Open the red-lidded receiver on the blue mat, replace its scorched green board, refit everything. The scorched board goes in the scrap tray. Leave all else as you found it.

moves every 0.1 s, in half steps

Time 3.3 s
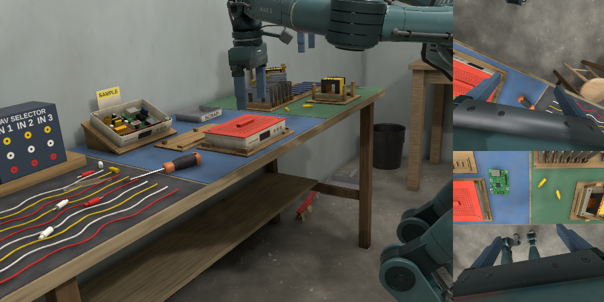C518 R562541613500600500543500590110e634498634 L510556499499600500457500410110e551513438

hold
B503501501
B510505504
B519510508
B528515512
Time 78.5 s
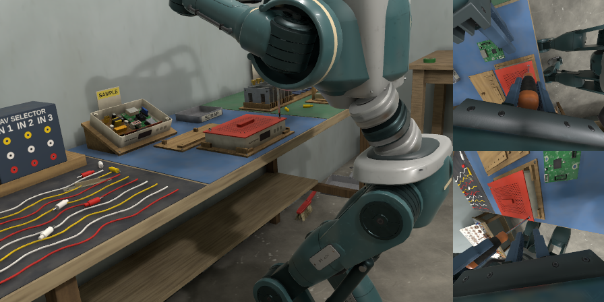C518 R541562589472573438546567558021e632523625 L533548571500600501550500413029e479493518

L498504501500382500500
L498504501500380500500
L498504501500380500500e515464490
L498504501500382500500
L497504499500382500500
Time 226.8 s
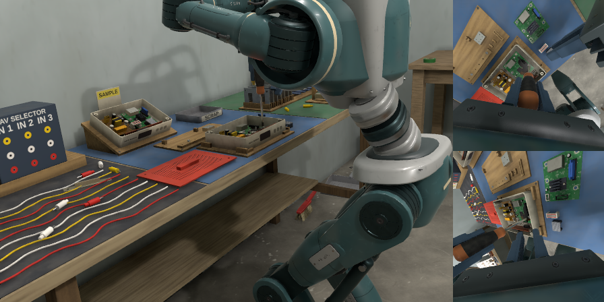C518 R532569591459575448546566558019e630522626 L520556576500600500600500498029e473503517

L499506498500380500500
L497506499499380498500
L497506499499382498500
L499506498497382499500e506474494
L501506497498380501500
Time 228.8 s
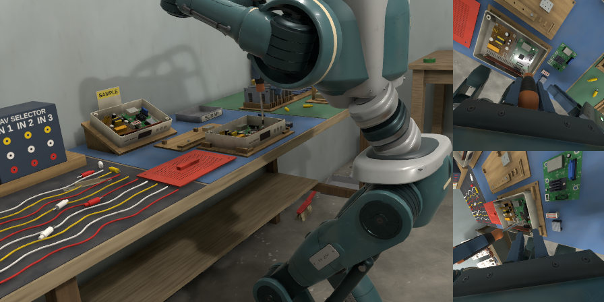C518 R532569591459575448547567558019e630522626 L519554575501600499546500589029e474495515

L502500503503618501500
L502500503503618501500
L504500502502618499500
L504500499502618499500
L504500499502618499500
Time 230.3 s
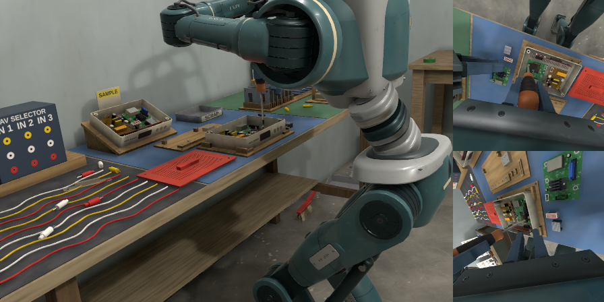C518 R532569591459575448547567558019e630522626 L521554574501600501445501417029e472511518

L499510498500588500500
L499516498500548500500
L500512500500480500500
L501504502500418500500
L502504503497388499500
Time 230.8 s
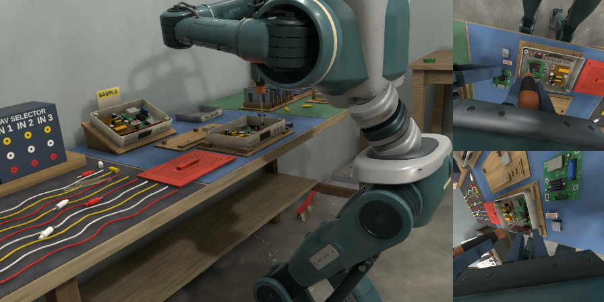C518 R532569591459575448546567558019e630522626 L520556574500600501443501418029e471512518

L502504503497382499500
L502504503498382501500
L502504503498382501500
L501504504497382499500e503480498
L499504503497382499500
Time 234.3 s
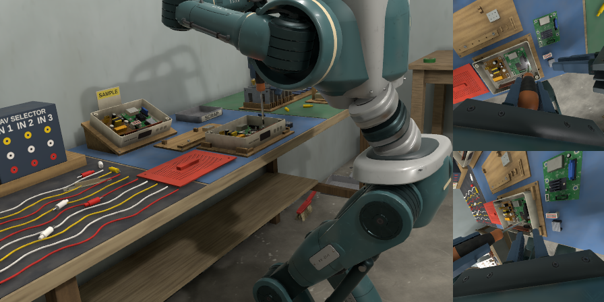C518 R532569591459575448547567558019e630522626 L520554576501600500598499520029e473502517

L503500501502618499500
L504500499503618501500
L504500499503618501500
L503500498502618499500
L502500496502618499500
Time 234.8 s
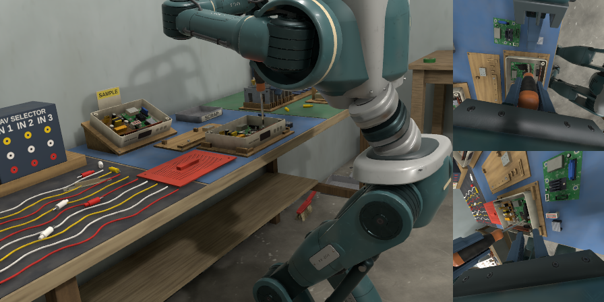C518 R532569591459575448547567558019e630522626 L521554576500600500560500420029e473507518

L502500496502618499500
L499498496502618499500
L501500497502618499500
L499500496502618499500
L499500496500618500500
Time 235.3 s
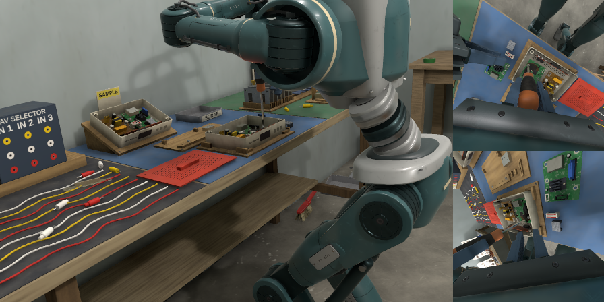C518 R532569591459575448547567558019e630522626 L521554574501600500454501411029e472511518

L498502497502612499500
L497508499502588499500
L497516499501550502500
L501512502498480501500
L504504502498416501500
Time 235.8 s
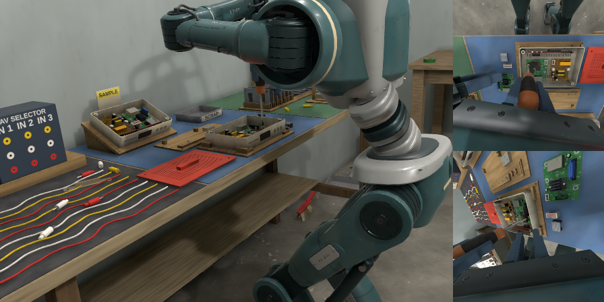C518 R532569591459575448546567558019e630522626 L520556574500600500427500432029e471514519

L504504502498388501500
L502504503500384500500
L501504502500382500500
L499504503497382499500
L501504504497382499500
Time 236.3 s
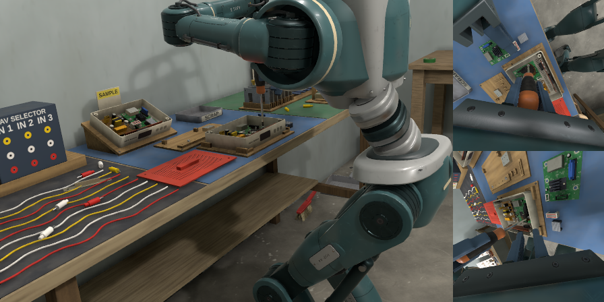C518 R532569591459575448547567558019e630522626 L520556575500600500527500404029e472511518

L501504504498382501500
L499504503498382501500
L498504501499382498500
L498504501499382498500
L498504501498382501500e501478494
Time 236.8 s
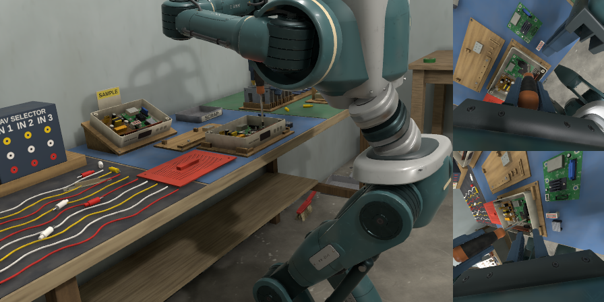C518 R532569590459575448547566558019e630522626 L520556576500600500598500480029e472507518

L498504501498382501500
L497504499497382499500
L497504499499382498500
L499504498500382500500
L499504498498382501500
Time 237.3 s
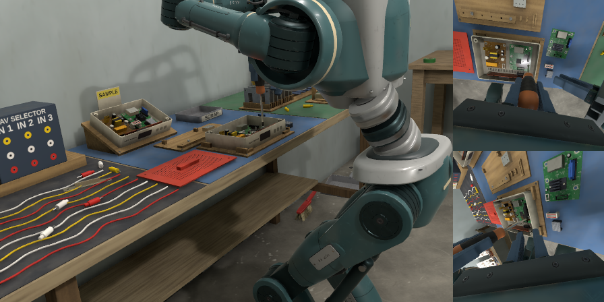C518 R532569590459575448547566558019e630522626 L519556575500600500563500578029e473502517

L499504498497382499500
L501504497499382498500
L501504497500382500500
L502504496498382501500
L501504497498388501500
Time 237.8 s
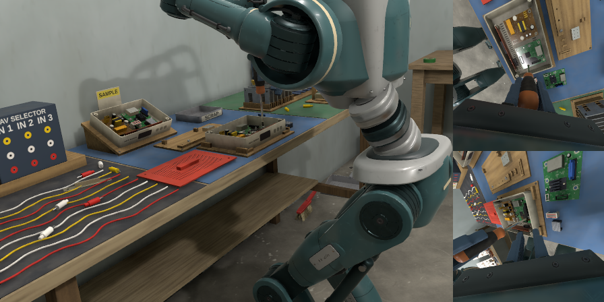C518 R532569591459575448547567558019e630522626 L519556575500600500460500592029e474495515

L502504499500430500500
L500504500500474500500
hold
hold
L500490500500492500500
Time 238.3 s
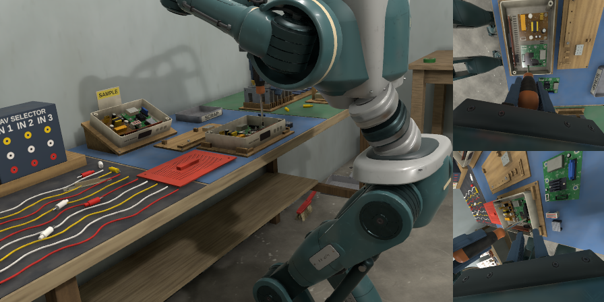C518 R532569591459575448547567558019e630522626 L519555574500600500442500581029e475493515

L500476500500488500500
L500456500
L496442498502500499500
L482434483499504498500
L462436465500506500500
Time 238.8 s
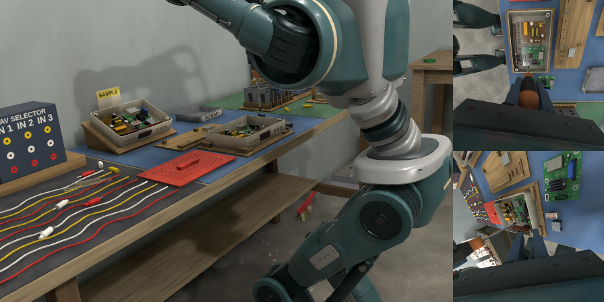C518 R532569591458575448546567558019e630522626 L516541572501600500440501580029e475488511

L445460446500506500500
R499502498502500499500 L432486430500506500500
R494506492507500493500 L426496425500506500500
R489512483514500488500 L425498423498506501500
R482518476523500480500e435480522 L423498424498508501500
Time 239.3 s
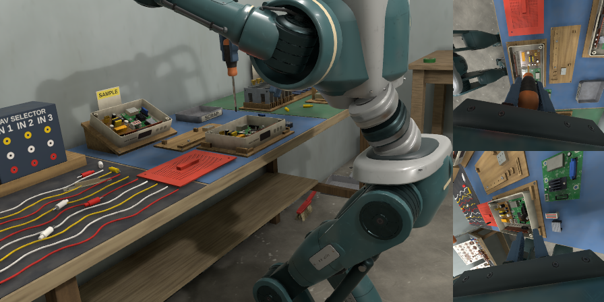C518 R531570589462579452549561562019e626522627 L499538554501600500444500583029e462488489

R477524472531498474500 L424498426500508500500
R474524469534498472500 L424498426499508498500
R474524469534500472500 L426496425497508499500
R474522469536500474500 L426496425498508501500
R476522471533500473500 L426496425500508500500
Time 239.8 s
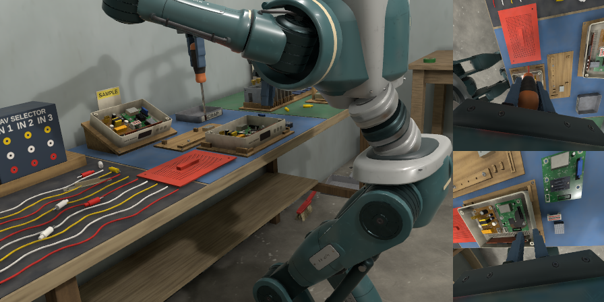C518 R524577580487598484561521577019e595514632 L476537531501600500451501587029e455494463

R477526472531500474500 L426498425500508500500
R481530474527500479500 L426496425500506500500
R490536485516500487500e430496477 L426496425500506500500e512522420
R498538494506500494500 L426496425499508503500
R500524500 L427496426499508503500
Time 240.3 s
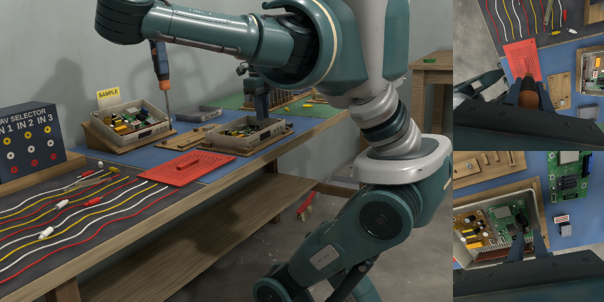C518 R520586575501600500562499578019e571512627 L458536512501600500457500590029e457502440

L425496427500506500500
L428498428499504498500
L433498432498504501500
L448498448499506503500
L464498464
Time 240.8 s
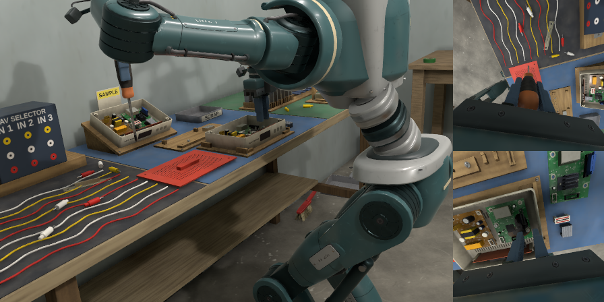C518 R520587575501600500562499578019e571512627 L439536493501600500462500593029e461508428

L482498483500502500500
hold
hold
hold
hold
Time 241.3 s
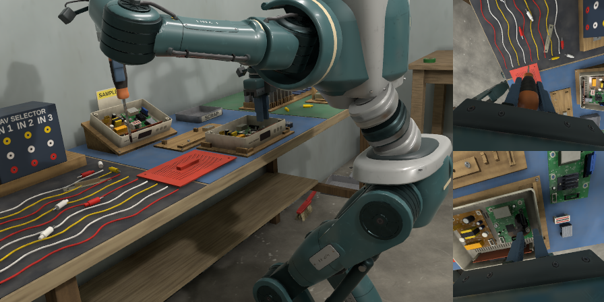C518 R520586575501600500562500578019e571512627 L437535492501600500463500593029e461509427

R496512498501500502500
R496524498
R499528498
R500522500
R500512500
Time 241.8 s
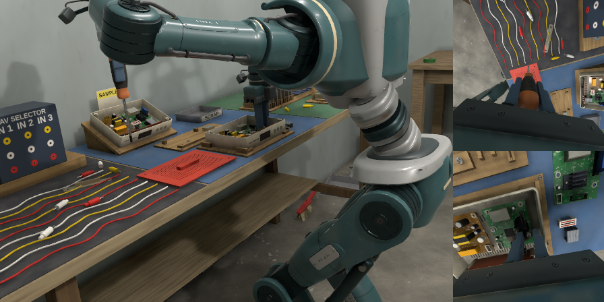C518 R520592575500600500562500578019e570515626 L437535492501600500463500593029e461509427

hold
hold
R500500500500500500493
hold
hold
R500500500500500500496
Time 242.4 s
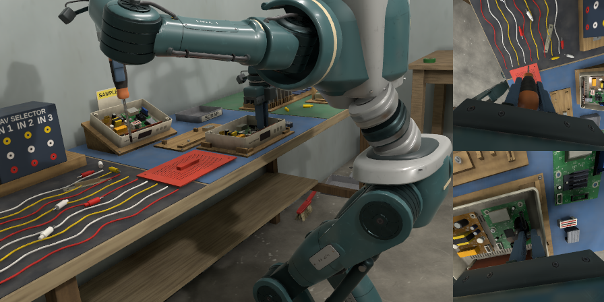C518 R520592575500600500562500578012e570515626 L437535492501600500463500593029e461509427

hold
R500500500500500500497
hold
hold
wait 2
R500500500498458501500
